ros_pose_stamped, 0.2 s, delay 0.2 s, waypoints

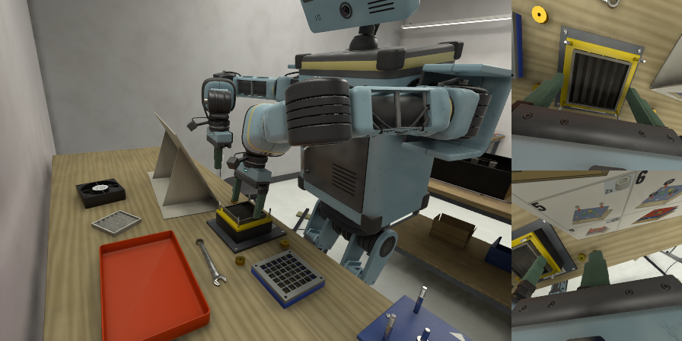R 337 -241 143, -1 0 -100, 0 -100 0, 0. L 318 -52 83, 14 2 -99, 14 -99 0, 104. Base. Camera 621 542 432, -45 -82 -34, -89 46 8
right_pose: {position: {x: 0.3372, y: -0.2414, z: 0.1426}, orientation: {x: 1.000, y: 0.001, z: -0.004, w: 0.001}}
right_gripper: {position: 0.0000}
left_pose: {position: {x: 0.3178, y: -0.0524, z: 0.0826}, orientation: {x: -0.995, y: -0.070, z: -0.073, w: 0.006}}
left_gripper: {position: 0.1040}
base: {forward: 0.0000, left: 0.0000, turn_left: 0.000}

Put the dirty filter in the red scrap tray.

right_pose: {position: {x: 0.3373, y: -0.2414, z: 0.1422}, orientation: {x: 1.000, y: 0.001, z: -0.004, w: 0.001}}
right_gripper: {position: 0.0004}
left_pose: {position: {x: 0.3186, y: -0.0535, z: 0.0692}, orientation: {x: -0.995, y: -0.070, z: -0.073, w: 0.004}}
base: {forward: -0.0002, left: 0.0002, turn_left: 0.000}
